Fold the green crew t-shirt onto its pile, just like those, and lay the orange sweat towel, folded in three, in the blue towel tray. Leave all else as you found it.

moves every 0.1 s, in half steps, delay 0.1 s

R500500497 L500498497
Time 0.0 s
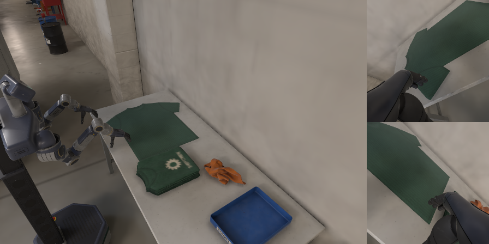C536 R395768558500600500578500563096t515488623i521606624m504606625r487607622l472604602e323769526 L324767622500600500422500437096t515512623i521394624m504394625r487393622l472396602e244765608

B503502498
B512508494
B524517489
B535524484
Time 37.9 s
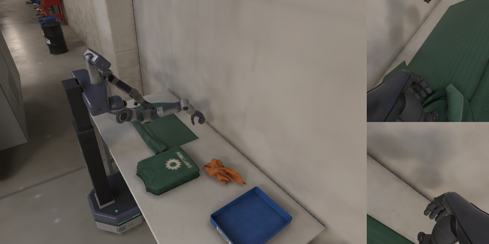C536 R526781632500600500586500552036t515522624i521572625m504572625r488572621l472575609e432755613 L427800686500600500400500498036t515479624i521428625m504428625r488427622l472426609e337723725

L500506497t500497500r500502500l500502500
Lt501490498i500504499m500502499
L501500498t500495500i500504500m500505500r500505500l500504500
L504498498
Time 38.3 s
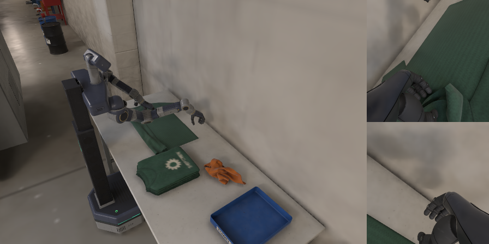C536 R526781632500600500586500552036t515522624i521572625m504572625r488572621l472575609e432755613 L427801686499600500400499498027t515472623i521431625m504430625r488430622l472428609e337724725

Lt500499501i500502501m500504501r500505500l500505500
L502498497i500504500m500503500
Lt500496500i500504500m500505500r500505500l500505500
L502500497i500505500
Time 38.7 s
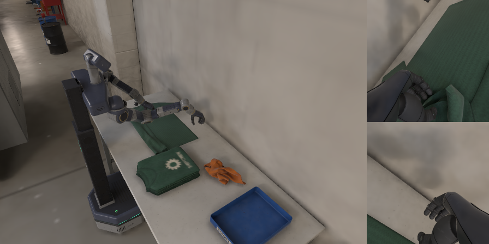C536 R526781632500600500586500552036t515522624i521572625m504572625r488572621l472575609e432755613 L428801686500600500400500498022t515472624i521434625m504434625r488434622l472432609e338724725

L504500498t500496500i500504500m500505500r500505500l501505500
Lt500496500i500505500
L501498498t500496500i500505500m500505500r500505500l500505500
L503498500t500496500i500505500
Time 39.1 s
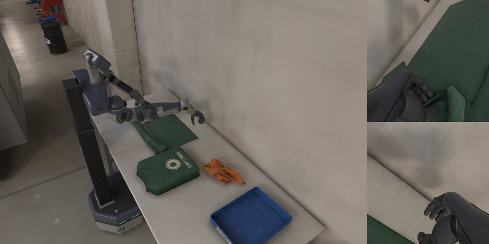C536 R526781632500600500586500552036t515522624i521572625m504572625r488572621l472575609e432755613 L428801686500600500400500498011t515467624i521440625m504440625r488440622l473438610e339724725

L504498498t500496500i500505500m500505500r500505500l500506500
Lt500496500i500505500m500505500r500505500l500506500
Lt500495500i500505500m500505500r500505500l500506500
Lt500495500i500506500m500505500r500505500l500506500
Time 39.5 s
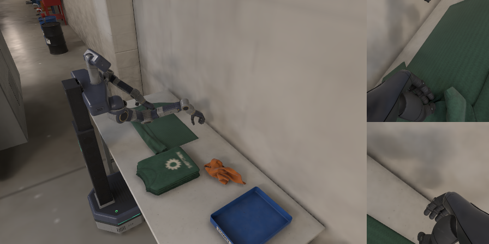C536 R526781632500600500586500552036t515522624i521572625m504572625r488572621l472575609e432755613 L429801686500600500400500498001t515462624i521446626m504447625r488446622l472445610e339724725

Lt500495500i500506499m500505500r500505500l500506500
Lt500494500i500506499m500505500r500505500
Lt500494500m500504500
L501500498t500493499
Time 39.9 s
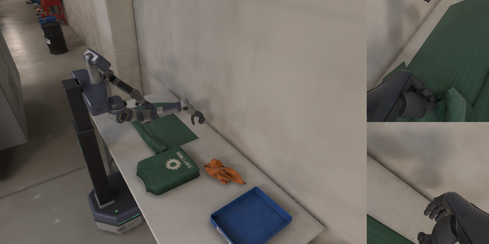C536 R526781632500600500586500552036t515522624i521572625m504572625r488572621l472575609e432755613 L429801686500600500400500498000t515459625i521449626m504451626r488452622l472451610e339724725

Lt501484494i499509497m501505498
L500498497t503469487i498516493m501508496
Lt505461480i497521490m501511494
Li497522489
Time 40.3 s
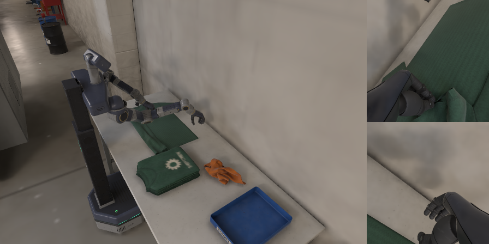C536 R526781632500600500586500552036t515522624i521572625m504572625r488572621l472575609e432755613 L429801686500600500400500498000t513454624i521450626m504453626r488453622l472451610e340724725

hold
hold
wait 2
L501498498
L507498498500500503500
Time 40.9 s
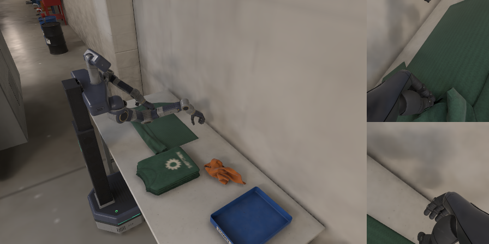C536 R526781632500600500586500552036t515522624i521572625m504572625r488572621l472575609e432755613 L430801686499600500400499498000t515453624i522450626m506452626r488453622l472451610e340724725

L511498499501500508500
L514498498500500510500
L518498499500500510500
L518498499500500513500
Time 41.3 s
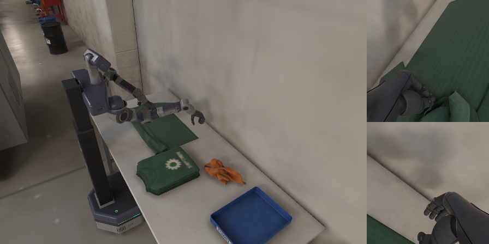C536 R526781632500600500586500552036t515522624i521572625m504572625r488572621l472575609e432755613 L432801686493600500400493498000t515453624i522450626m506452626r488453622l472451610e347720726

L518496499500500513500m499511493e550474498
L517496498500500510500e546474496
L517498498500500510500e538480497
L514498498500500510500t501502500i499502499m499499499r500498500l501499500e535490494
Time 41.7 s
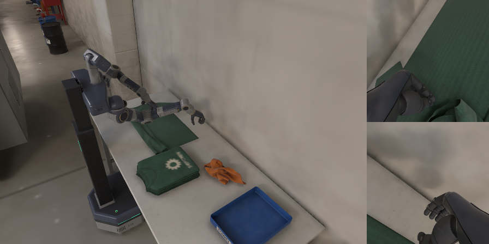C536 R526781632500600500586500552036t515522624i521572625m504572625r488572621l472575609e432755613 L436801686484599499401484498000t514453624i522450626m505453626r488453622l472451610e357715725

L511496499501500508500t501504500i499500499m499497499r500496500l501496500
L507498498501502506500i499501499
L502498497t501494497i499506498m500500499
L501498498t502483493i499512496m500504498
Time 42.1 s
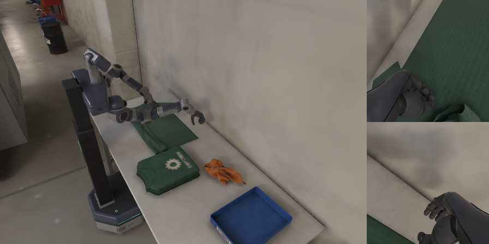C536 R526781632500600500586500552036t515522624i521572625m504572625r488572621l472575609e432754613 L438800686479598500402479499000t514456624i522448626m504450625r488449622l473448610e361714724

Lt502490496i499507497m500502499
Lt501499499i499503499m500500501
Lt501501500i499502499m500499500
Lt501499499
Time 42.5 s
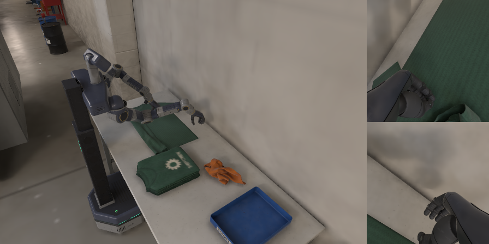C536 R526781632500600500586500552036t515522624i521572625m504572625r488572621l472575609e432754613 L438800686479598500402479499000t514456623i522448626m503450625r488449622l473447610e361714724

hold
L497500498m500501500
Lm500501500
hold
Lt500498499
hold
R498500496 L502492501501496498500t500499499i500501499m500499500l500499500
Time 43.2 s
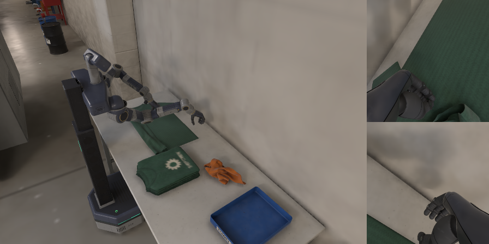C536 R526781632500600500586500552036t515522624i521572625m504572625r488572621l472575609e432754613 L438801686479598500402479499000t514456623i522448626m503450625r488449622l473447610e361714724

R497502495 L505478507501492496500t500502500i500498500m500497500r500498500l500497500
R496506492 L512464514502490491500t500509501i501493501m500492501r500493500l499492500
R493508489 L518454522501486488500t500510501i500492501m500492501r500493500
R493510487 L523454528501482488500t500510501i500492500m500492500r500492500l500495499
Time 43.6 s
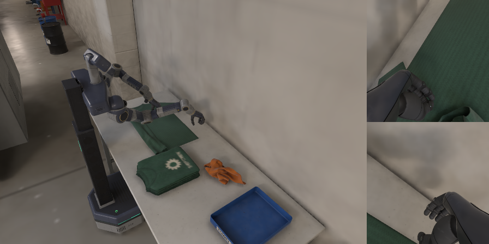C536 R525783630500600500586500552036t515522624i521572625m504572625r488572621l472575609e432756613 L441794690485599499402485491005t514463624i522442626m503444625r488443622l472441610e358712725

R494510485501500498500 L528468535501480488500l500496500e497492500
R494512485 L535480543503480490500t501505500i499495499m500495500r500495500l500494500e506496499
R494512485 L540486546502482491500t501503500i499497500l500495500e515502497
R495510486 L543488552502482494500t501504500i500496500m501495500r500495500l500495500e521504496
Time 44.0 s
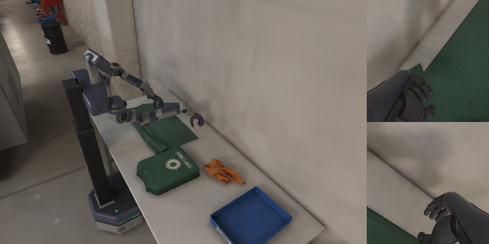C536 R524785628500600500586500552036t515522624i521572625m504572625r488572621l472575609e430758612 L449789699493600499403493476018t514470624i521436625m503438625r488437622l472435609e358711725

R494510485 L545490556502480494500e521508496
R494510485 L547492560503480492500t500504501i500496500m500495500r500495500l500495500e524510496
R494510485 L547492560503482492500m500497500e526512493
R494510485 L549492561503482492500t500504500i499496500m500496500r500496500l500495500e529510492
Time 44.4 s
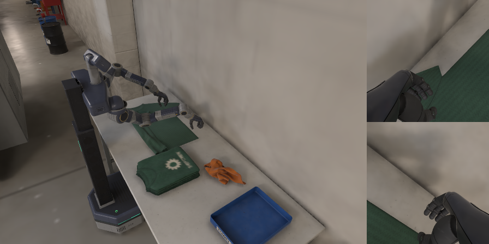C536 R523787625500600500586500552036t515522624i521572625m504572625r488572621l472575609e429760610 L458787711497600499407497464026t515474624i522433626m504433625r488432622l472431609e363712724

R494514485e500504497 L548494558503482492500m500497500r500497500e536510490
R494514485e493508492 L548496555503482492500t500504500i500497500m500496500r500496500l500496500e537512488
R494514485e493510489 L546498551502482494500i500498500e540514485
R494518485501502498500e493510492 L544506547502484497500e544518483
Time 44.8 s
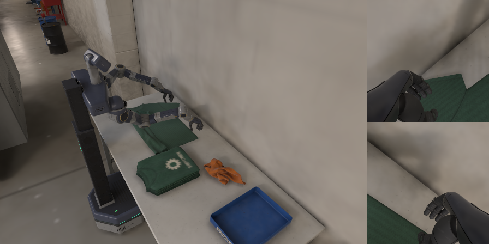C536 R522791622500600500586500552036t515522624i521572625m504572625r488572621l472575609e428763609 L470786725502600501413502450034t514478624i521429626m504428625r488428622l472425609e371715722

R495520486 L544518545502488497500e547524479
R494522488 L541530542501492498500
R494522488 L536536538500492500500
R495520491 L529538531502494501500
